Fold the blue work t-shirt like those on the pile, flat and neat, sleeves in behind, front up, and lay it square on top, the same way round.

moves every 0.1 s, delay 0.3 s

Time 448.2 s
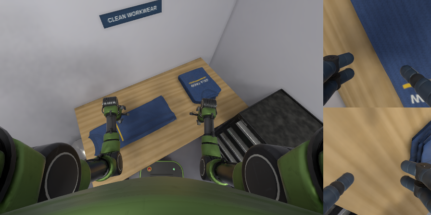C563 R573722346506590544510456589063t500460645i512540646m488539647e561656252 L429722348503589545493545411062t500540645i512461647m488461646e447655255 E500562

R472501489496509502500t500499500m500501500 L501502504496508501500m500499500
R471501490495509502500m500501500 L501503503495508501500m500499500
R470501489495509502500t500499500 L502502504496508501500
R469501489495509502500t500499500i500501500m500502500 L502502504495508501500t500501500i500499500m500498500
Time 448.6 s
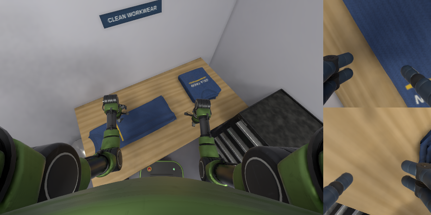C563 R564722343510592538521461590065t500458645i512541646m488541647e560656251 L430723350507592539484540410064t500541645i512460647m488460646e446654260 E500562

R468502488495509502500t500499500 L502502504496509501500
R467502488495510503500t500499500i500501500 L502502504496509501500t500501500i500498500
R466502489496510503500t500499500i500501500 L502503504496509502500t500501500
R465502488496510503500t500499500i500502500m500501500 L502503504495509502500t500501500m500499500
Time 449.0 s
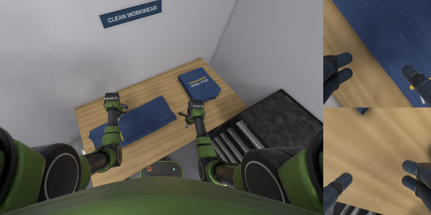C563 R554723339512594532531466589067t500457645i512542646m488542647e559656251 L430724351509594533475534409067t500543645i512459647m488459646e445653264 E500562

R464502488495509503500t500499500 L502503504495509502500t500501500
R464502488495509503500t500499500m500501500 L502504504495510502500t500501500i500499500m500499500
R463502489495509504500t500499500 L502503504496510502500t500501500m500499500
R462502490496509504500t500499500m500501500 L502504504496510502500
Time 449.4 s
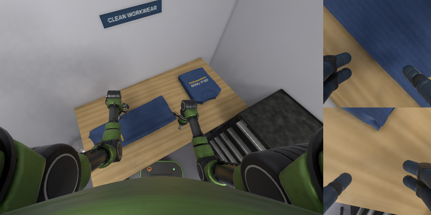C563 R542724335513596525542472586069t500456645i512543646m488543647e558656251 L431725353511596527465529411069t500544645i512457647m488458646e445652269 E500562

R462502490496509504500t500499500 L503503504496509502500
R461502491496509504500t500499500i500501500m500501500 L503504503496509503500t500501500i500499500m500499500
R461503490495509504500m500501500 L503504503497509503500
R461503491496509504500 L502504503497510503500
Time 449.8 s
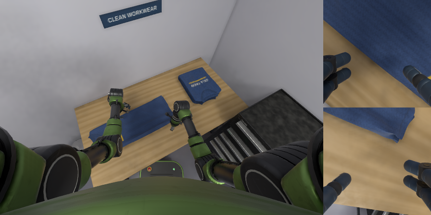C563 R529725331512598518553478582071t500455645i512544646m488543647e557656253 L432727354512597521454524414070t500544645i512457647m488457646e445650274 E500562

R461504491496509504500 L503504503497510502500
R461503492496509504500t500499500i500501500m500501500 L503504504497509502500t500501500i500499500m500499500
R462504491496508504500 L503505503497509503500
R462504492497508504500 L502505503497509503500
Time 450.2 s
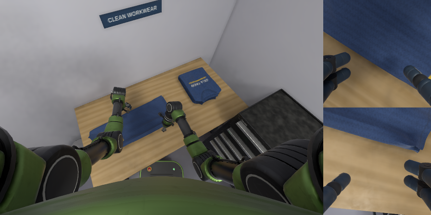C563 R516726328510599512562485577072t500455645i512544646m488544647e555655256 L432729356510598515444518419072t500545645i512456647m488456646e446649278 E500562

R463504492497507504500 L503504503497509503500
R463504492498507504500 L503504502497509503500
R464504492498507503500 L503504503498509503500
R465505491498507503500 L502505503498508503500m500499500
